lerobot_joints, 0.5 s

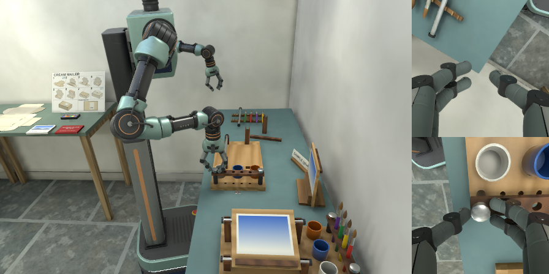R joints -38 34 128 26 -85 34, 225 -319 100, -1 0 -100, 97 -24 -1, 23, tips 0 -20 145, 12 20 147, -12 19 146. L joints -22 67 119 54 -75 41, 372 423 192, 15 3 -99, -97 -21 -15, 22, tips 0 20 146, 12 -19 147, -12 -19 146. Torso joints 865. Base. Camera 83 -1252 767, 11 87 -48, 99 -16 -6
{"right_j1.pos": -38.3, "right_j2.pos": 33.9, "right_j3.pos": 128.3, "right_j4.pos": 26.3, "right_j5.pos": -85.5, "right_j6.pos": 34.0, "right_grip.pos": 18, "right_thumb_x.pos": 0.0, "right_thumb_y.pos": -20.3, "right_thumb_z.pos": 144.6, "right_index_x.pos": 11.5, "right_index_y.pos": 19.6, "right_index_z.pos": 146.8, "right_middle_x.pos": -11.5, "right_middle_y.pos": 19.4, "right_middle_z.pos": 145.9, "left_j1.pos": -22.3, "left_j2.pos": 67.2, "left_j3.pos": 119.5, "left_j4.pos": 53.9, "left_j5.pos": -74.5, "left_j6.pos": 40.8, "left_grip.pos": 17, "left_thumb_x.pos": 0.0, "left_thumb_y.pos": 20.0, "left_thumb_z.pos": 145.5, "left_index_x.pos": 11.5, "left_index_y.pos": -18.9, "left_index_z.pos": 146.8, "left_middle_x.pos": -11.5, "left_middle_y.pos": -18.9, "left_middle_z.pos": 146.4, "t1.pos": 864.8, "forward.pos": 0.0, "left.pos": 0.0, "turn_left.pos": 0.0}

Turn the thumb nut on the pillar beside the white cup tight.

{"right_j1.pos": -38.1, "right_j2.pos": 33.8, "right_j3.pos": 128.3, "right_j4.pos": 25.9, "right_j5.pos": -85.8, "right_j6.pos": -31.8, "right_grip.pos": 18, "right_thumb_x.pos": 0.0, "right_thumb_y.pos": -19.9, "right_thumb_z.pos": 144.9, "right_index_x.pos": 11.5, "right_index_y.pos": 19.5, "right_index_z.pos": 146.8, "right_middle_x.pos": -11.5, "right_middle_y.pos": 19.2, "right_middle_z.pos": 145.4, "left_j1.pos": -22.3, "left_j2.pos": 67.2, "left_j3.pos": 119.5, "left_j4.pos": 53.9, "left_j5.pos": -74.5, "left_j6.pos": 40.8, "left_grip.pos": 17, "left_thumb_x.pos": 0.0, "left_thumb_y.pos": 19.8, "left_thumb_z.pos": 145.7, "left_index_x.pos": 11.5, "left_index_y.pos": -18.9, "left_index_z.pos": 146.7, "left_middle_x.pos": -11.5, "left_middle_y.pos": -19.1, "left_middle_z.pos": 146.3, "t1.pos": 864.8, "forward.pos": 0.0, "left.pos": 0.0, "turn_left.pos": 0.0}
